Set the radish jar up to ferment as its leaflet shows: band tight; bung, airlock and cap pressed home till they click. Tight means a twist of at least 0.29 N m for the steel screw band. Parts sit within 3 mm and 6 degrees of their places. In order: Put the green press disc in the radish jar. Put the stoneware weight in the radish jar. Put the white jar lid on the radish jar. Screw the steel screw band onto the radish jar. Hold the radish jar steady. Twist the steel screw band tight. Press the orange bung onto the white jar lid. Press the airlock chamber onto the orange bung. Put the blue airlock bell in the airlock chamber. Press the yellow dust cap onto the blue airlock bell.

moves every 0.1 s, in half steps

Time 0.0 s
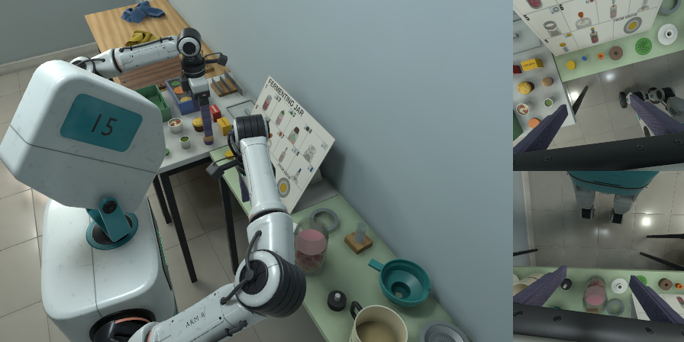C543 R494685401500600500467500594128e501630328 L452689505500600500534500406128e380638495

hold
B504500494
B515500479
L504500500 B527499461
R508504499 B535498450
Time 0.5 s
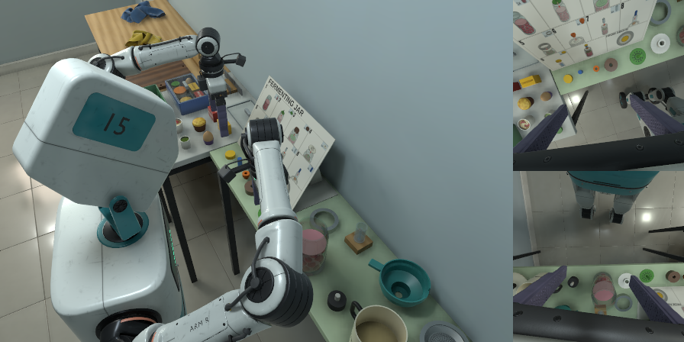C543 R504685397500600500474500597128e504630324 L471689503500600500526500403128e393638498

L508502499 B535498450
B527499461
B514500479
L492498501
R494496503
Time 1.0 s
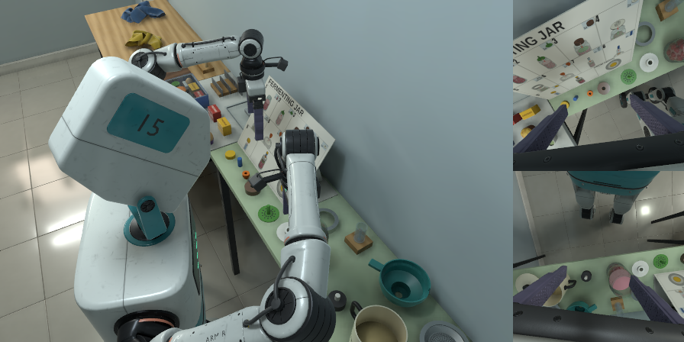C543 R515685390500600500484500599128e509631316 L493689499500600500516500401128e420638502

L496500500
hold
hold
hold
R503492477500506500500
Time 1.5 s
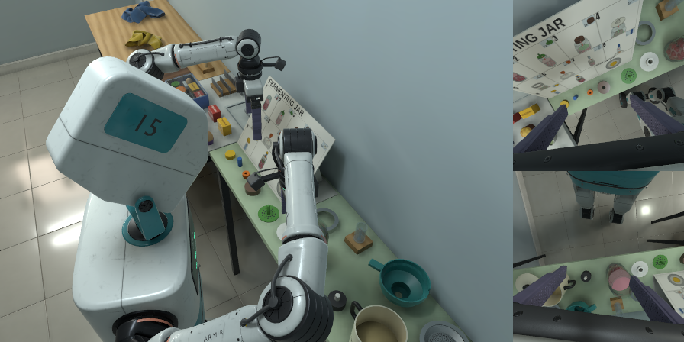C543 R515685390500600500484500599128e509630316 L492689499500600500517500401128e419638502

R508484451500512500500
R514476422500518500500
R518470401500524500500
R519466391500526500500e474496406
R518464387498528500500e469498409
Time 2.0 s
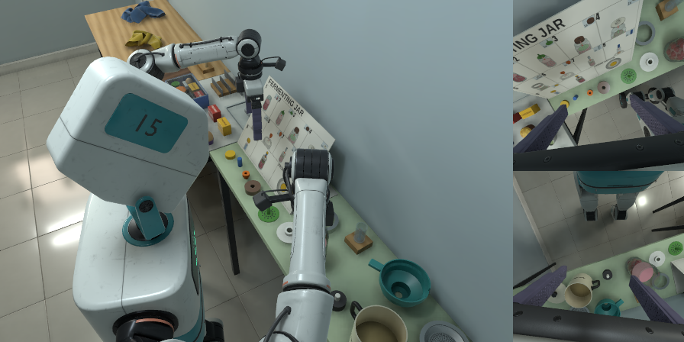C543 R520677365500600501505499600128e506630296 L492689499500600500517500401128e419638502

R518464389498528500500e468502417
R517468395498526500500e457494427
R514474416498520500500e461492444
R511480440498510500500e469494463
R506490469498504500500e482494482
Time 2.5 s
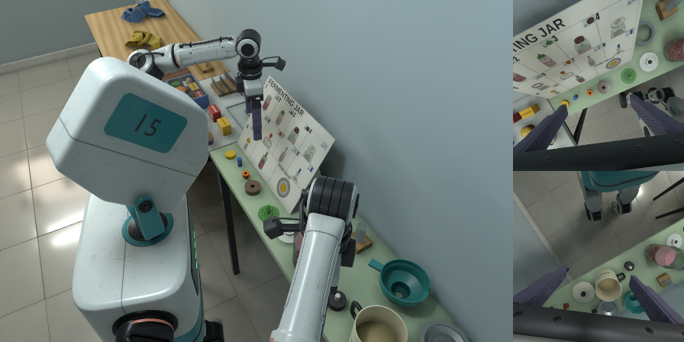C543 R524670343500600500522499598128e496629278 L492689499500600500517500401128e419638502

R503496490
hold
R500500500500500500500
hold
hold
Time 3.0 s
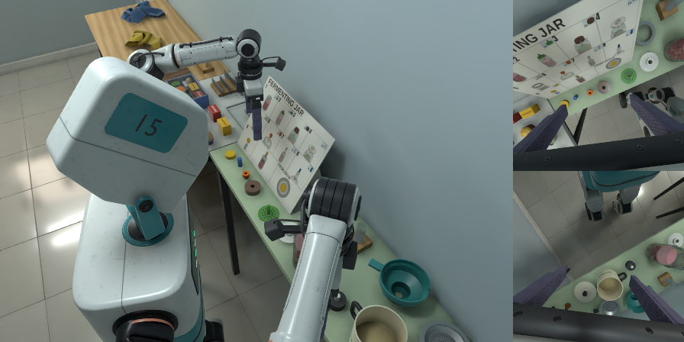C543 R524670342500600500523500597128e495629278 L492689499500600500517500401128e419638502

L498502502
L493508505498496500500
L485516510498492500500
L478526515496490500500
L473536513496490502500
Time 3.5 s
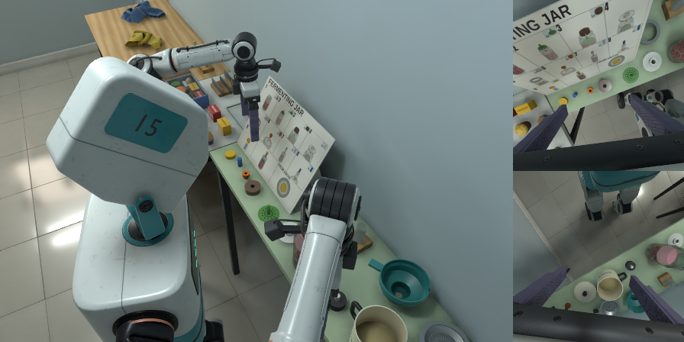C543 R524670342500600500522500597128e495629278 L489694501500600498522498403128e416643504

L473546511494488503500
L476552505492488503500
L481560496492490503500
L486564486493492505500e496566517
L497564474493496505500e506570515
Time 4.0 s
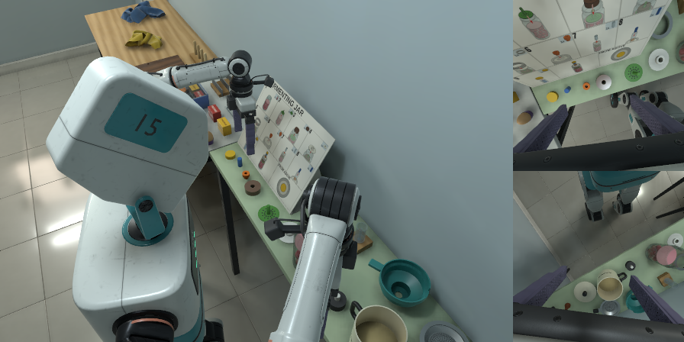C543 R524670342500600500522500597128e495629278 L484709500498600491531492405128e412660509

L507562463494500503500e520576516
L518558453498504502500e534576512
L528548446500508502500e548570510
L531542444502512500500e555562505
L535530443504514498500e557546501
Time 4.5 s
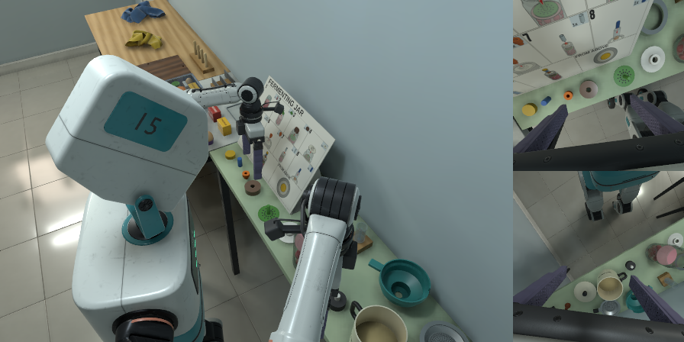C543 R524670342500600500523500597128e495628277 L490723487496599490525492404128e423679512

L536518445506514497500e562536496
L534510449508512497500e560524495
L531508454507512495500e550514494
L524502463507510495500e540506495
L519500471507508495500e533506494
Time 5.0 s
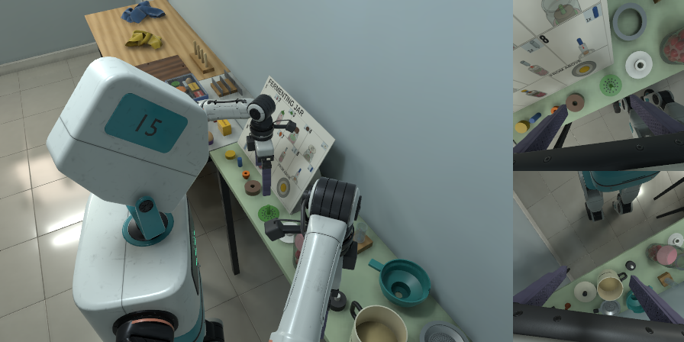C543 R524670342500600500522500597128e495629278 L498725475499600499514499401128e437685510

L512498482504506498500e524504495
L507500491502504498500e508500499
hold
hold
L501514490498500500460e498500500
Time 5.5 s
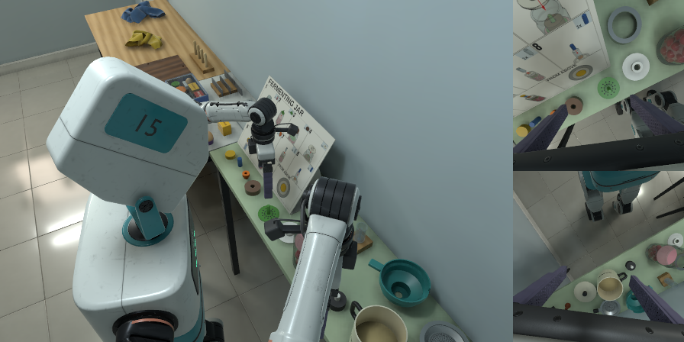C543 R524670342500600500522500597128e495629278 L500725473500600500512500401128e441685510

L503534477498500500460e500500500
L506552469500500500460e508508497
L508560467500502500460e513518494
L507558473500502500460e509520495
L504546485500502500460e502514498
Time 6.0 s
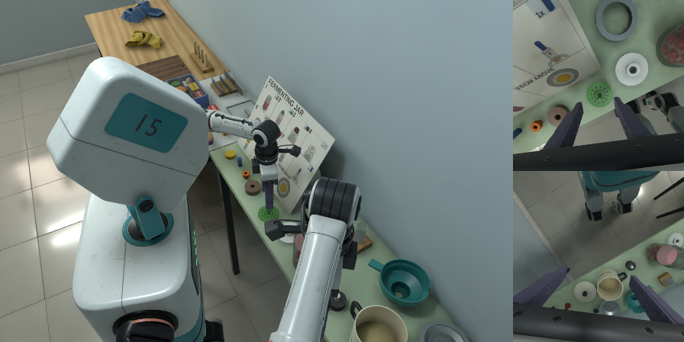C543 R524670342500600500522500597128e495629278 L502739465500600500511500401053e443688509

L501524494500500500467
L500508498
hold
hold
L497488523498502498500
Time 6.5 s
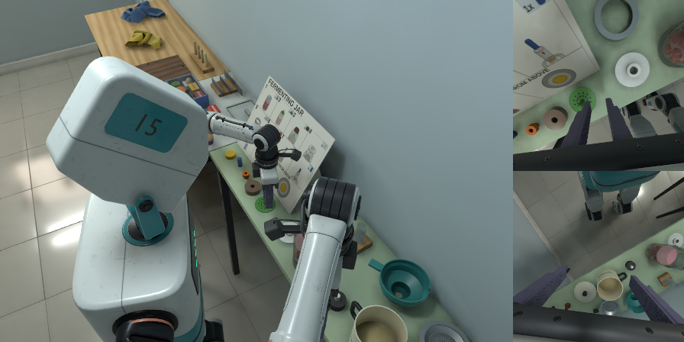C543 R524670342500600500522500597128e495629278 L502741465500600500510500401030e443689509

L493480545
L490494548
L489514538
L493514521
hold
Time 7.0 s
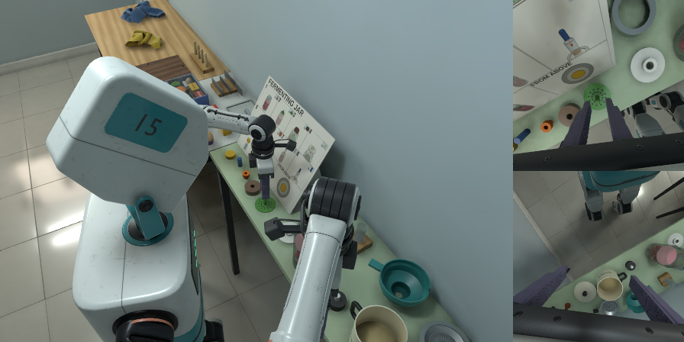C543 R524670342500600500522500597128e495629278 L499741475500600499510499401030e434685511

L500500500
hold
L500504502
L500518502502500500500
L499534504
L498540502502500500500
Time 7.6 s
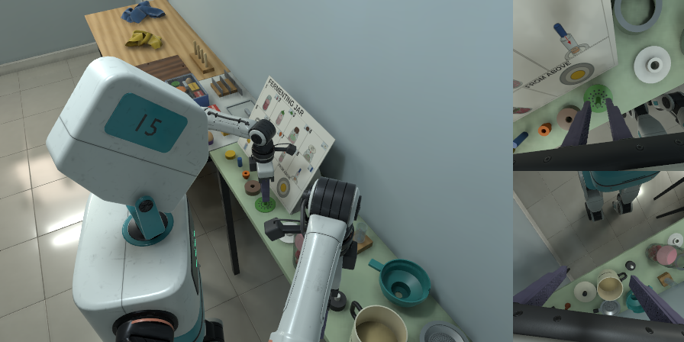C543 R524670342500600500522500597128e495629278 L499746475500600500510500400030e433686511

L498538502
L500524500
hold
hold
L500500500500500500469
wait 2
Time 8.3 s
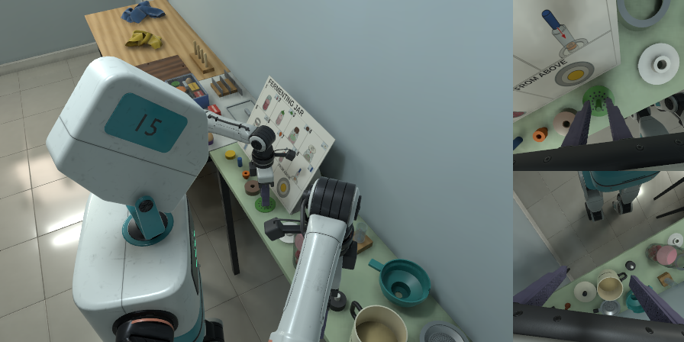C543 R524670342500600500522500597128e495629278 L499751475500600501510501401030e433687511

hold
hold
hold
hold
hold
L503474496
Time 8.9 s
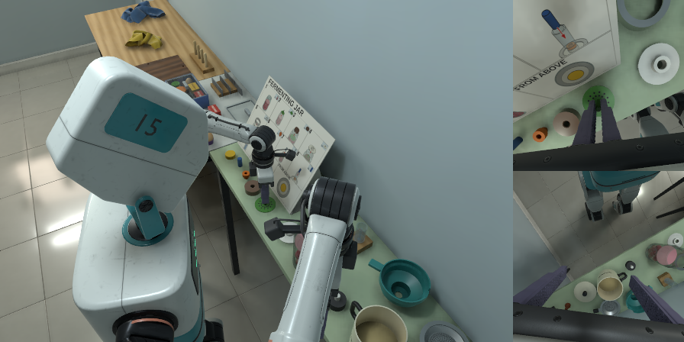C543 R524670342500600500522500597128e495629278 L499750475500600501510501401010e433687511

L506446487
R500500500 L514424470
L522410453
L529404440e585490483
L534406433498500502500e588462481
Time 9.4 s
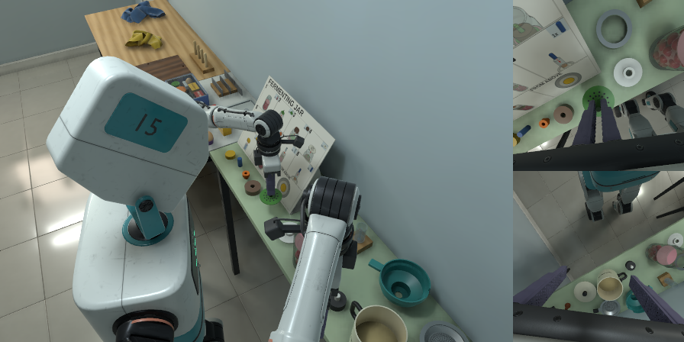C543 R524670342500600500522500597128e495629278 L505727464501600500510500400010e447686508

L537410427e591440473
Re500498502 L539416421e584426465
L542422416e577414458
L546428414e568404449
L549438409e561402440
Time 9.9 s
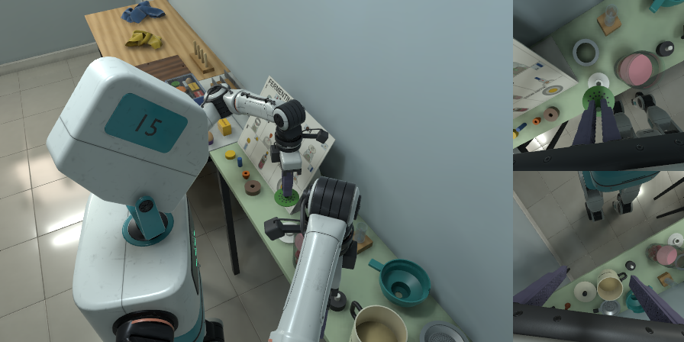C543 R524670342500600500522500597128e495629278 L516706442499600500510501401010e470665498

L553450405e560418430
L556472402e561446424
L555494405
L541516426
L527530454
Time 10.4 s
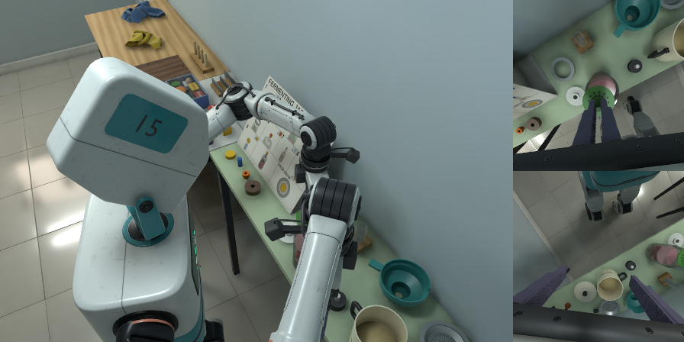C543 R524670342500600500522500597128e495629278 L529703418499600501510501401010e486652478

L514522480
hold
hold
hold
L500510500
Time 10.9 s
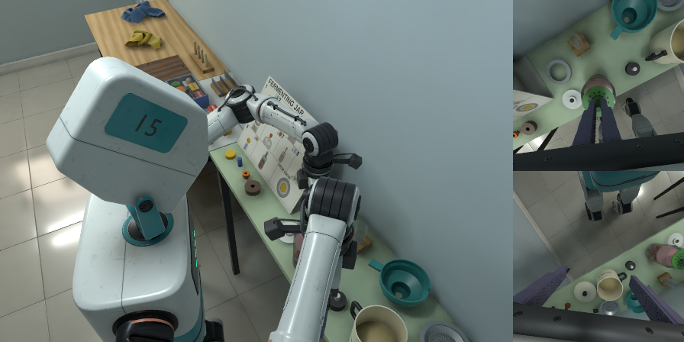C543 R524670342500600500522500597128e495629278 L530705417500600500510500401010e487654476

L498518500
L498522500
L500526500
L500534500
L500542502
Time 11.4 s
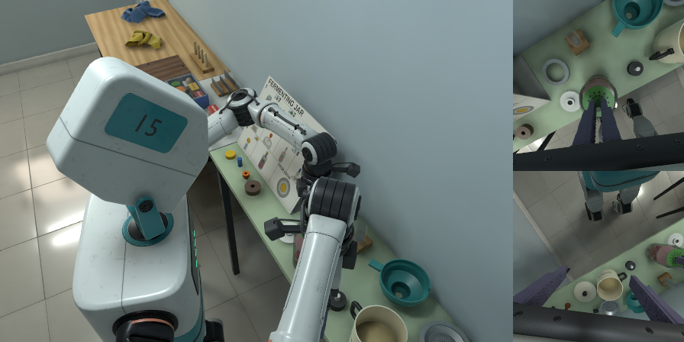C543 R524670342500600500522500597128e495629278 L530713417500600500510500400010e488657478

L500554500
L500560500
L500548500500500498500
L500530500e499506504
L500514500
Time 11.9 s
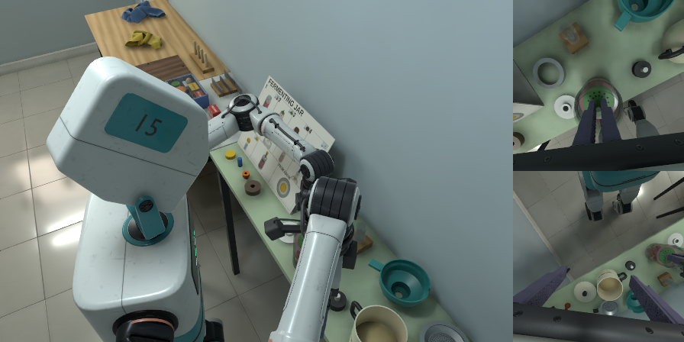C543 R524670342500600500522500597128e495629278 L530724417500600500510500401010e488663479

hold
hold
L500500500
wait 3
L500500500500500500516
hold
hold
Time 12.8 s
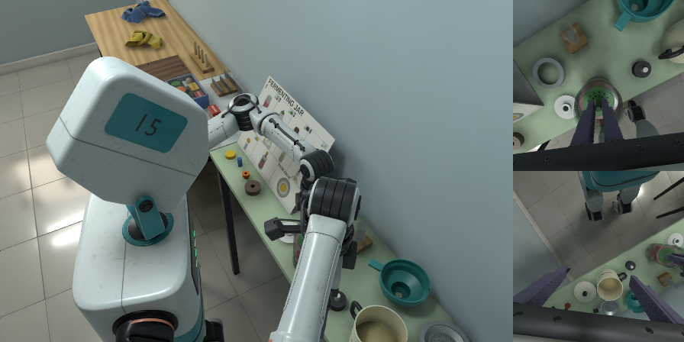C543 R524670342500600500522500597128e495629278 L530724417500600500510500401014e488662479

hold
hold
hold
L500476500
L498450502
L498436502502502500500
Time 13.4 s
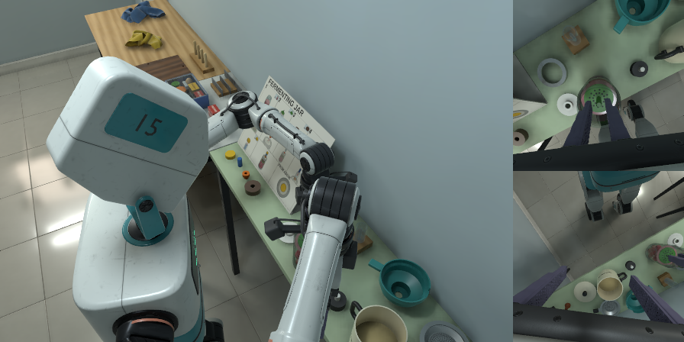C543 R524670342500600500522500597128e495629278 L530717417501600500510500400026e488660479

L495436509500506500500
L481452529500512500500
L468470554500516500540
L454494580500522500540e442504566
L444512598500526500540
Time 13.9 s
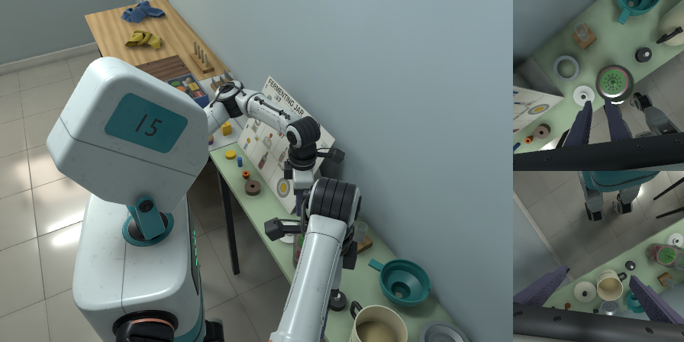C543 R524670342500600500522500597128e495629278 L522709431501600500495500400026e479657488

L438530604500526502540
L438540604500528502540
L440548602502528502537
L442552600502528502500
L446556599502528502500
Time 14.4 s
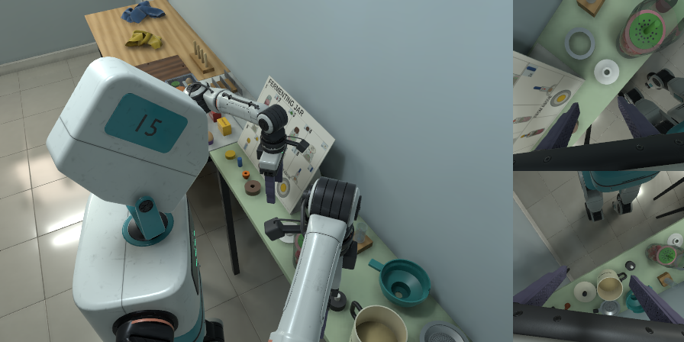C543 R524670342500600500522500597128e495629278 L505721459501600500469500405078e452668507

L448558599502526502500
L450562599500516502500
L452566597
L453570592
L458568586502500500500
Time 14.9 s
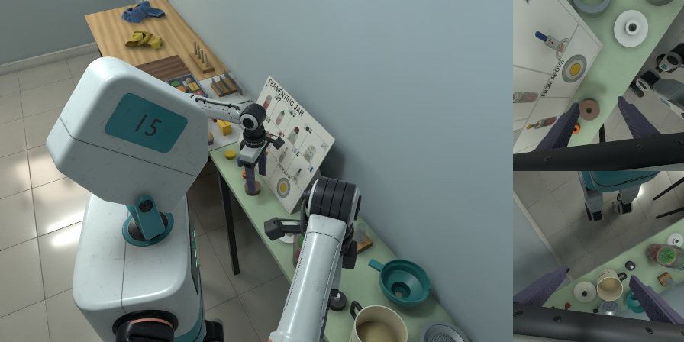C543 R524670342500600500522500597128e495629278 L492739485500600499460499409078e424675512

L470560566
L483548542
L492528519
hold
L500500500
hold
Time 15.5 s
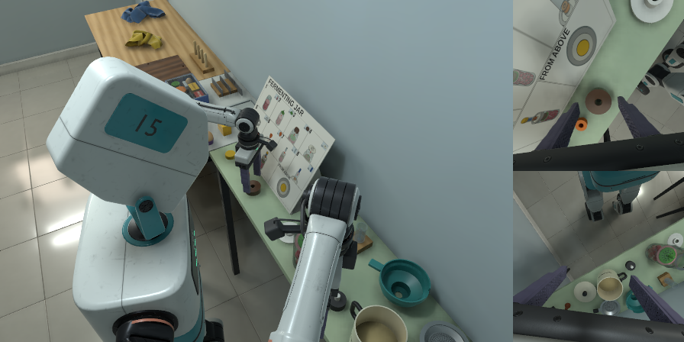C543 R524670342500600500522500597128e495629278 L488748493500600500459500409078e415676511

L500502500
L500510500
L500518498
L502522500500502502500
L500522500
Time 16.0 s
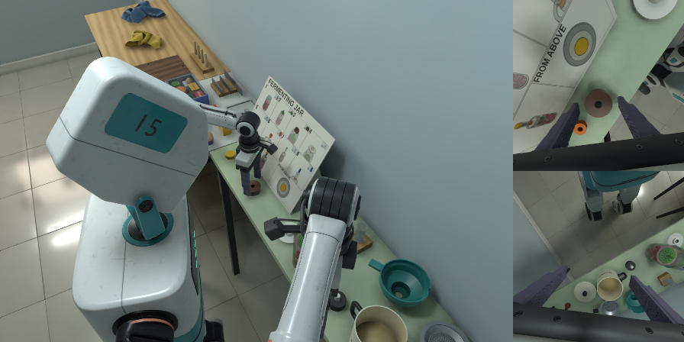C543 R524670342500600500522500597128e495629278 L489752493500600500459500409078e416676511

L500514500
hold
L500500500
L500500500500500500460
L500500500500500500460
L500500500500500500460
hold
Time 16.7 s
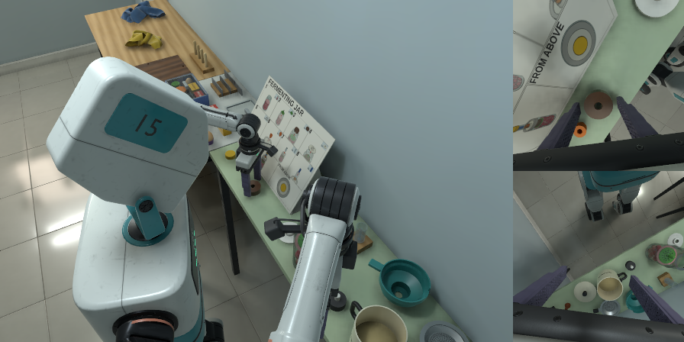C543 R524670342500600500522500597128e495629278 L489753493500600500459500409063e416676511

L500500500500500500460
L500500500500500500490
L500500500500500500490
L500500500500500500490
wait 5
L503476496
L508448487
L520428463
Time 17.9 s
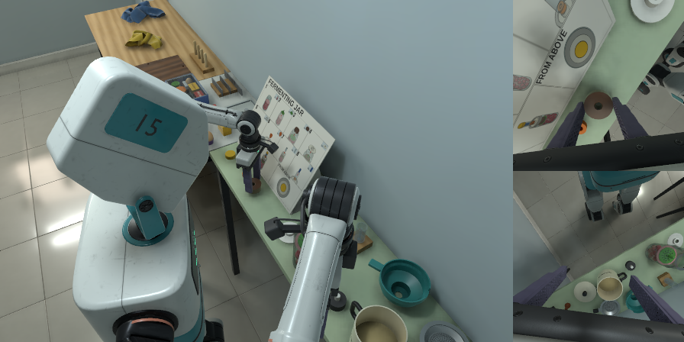C543 R524670342500600500522500597128e495629278 L489747492500600500459500409057e417676511

L531418440
Re500500498 L541418424e573484503
L544422418500498500500
L548426413
L549432409
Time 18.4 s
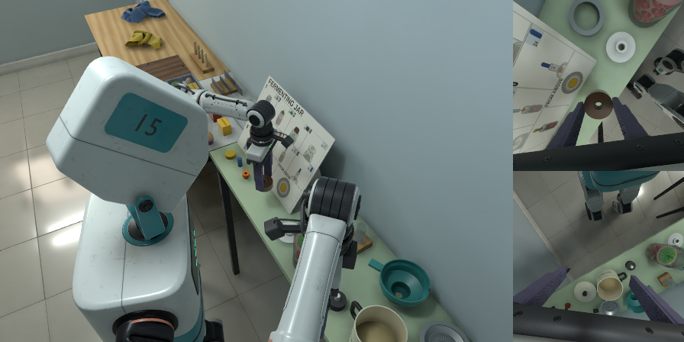C543 R524670342500600500522500597128e495629278 L500726472500600501460501409057e438671511

L551436407
L551440405
L552444403e597458454
L554448403
L556454400
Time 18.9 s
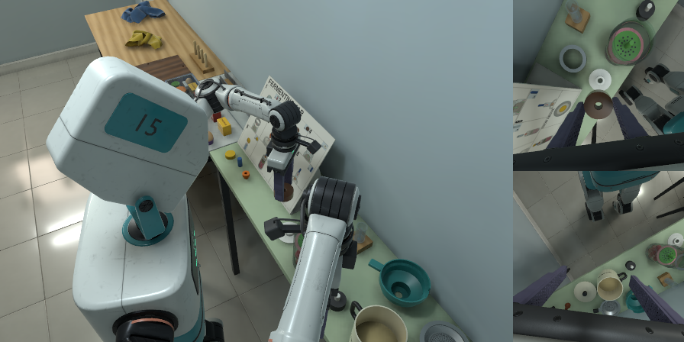C543 R524670342500600500522500597128e495629278 L514710446499600501460500408057e466661499

L556464398
L556476396
L554490401e565478423
L543510424
L528524452
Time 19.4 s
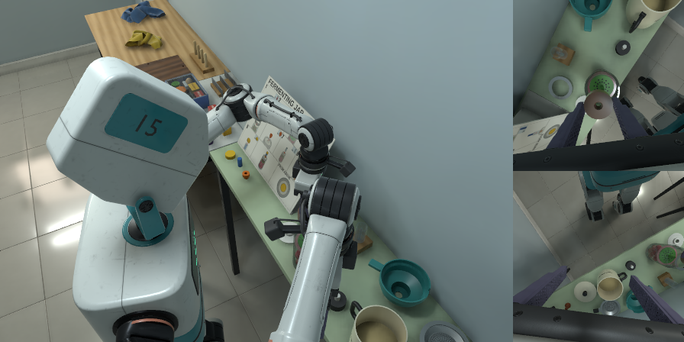C543 R524670342500600500522500597128e495629278 L529705420499600501460501409057e486655479

L513520478
hold
hold
L500500502
hold
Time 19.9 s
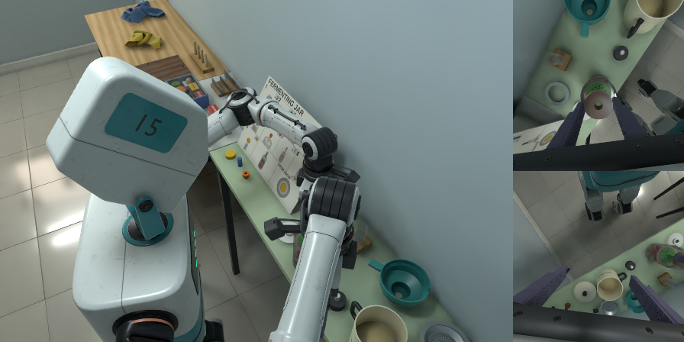C543 R524670342500600500522500597128e495629278 L530708417500600500460500409057e488656477

hold
L498508500
L498516500
L498520500
L500522500
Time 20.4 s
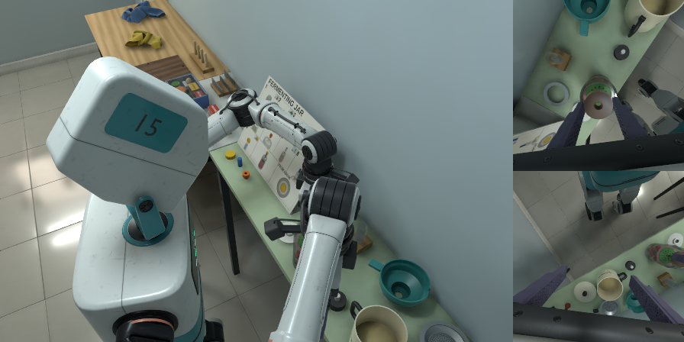C543 R524670342500600500522500597128e495629278 L530711417500600500460500409057e488658477

L500524500
L500522500
L500512500
L500504500
hold
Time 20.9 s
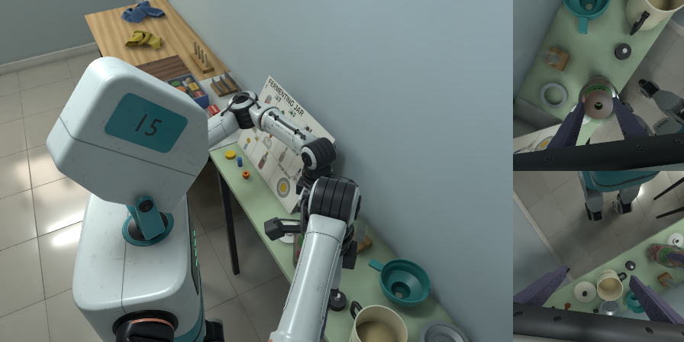C543 R524670342500600500522500597128e495629278 L530715417500600500460500409057e488660478

hold
L500500500500502500516
hold
hold
hold
hold
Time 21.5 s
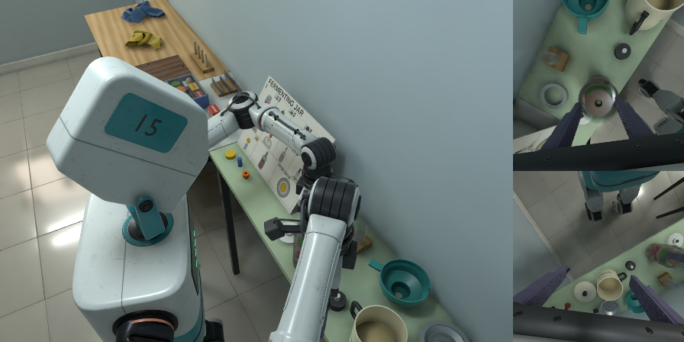C543 R524670342500600500522500597128e495629278 L530715417500600500459500409073e488660478

hold
hold
hold
hold
L493482505
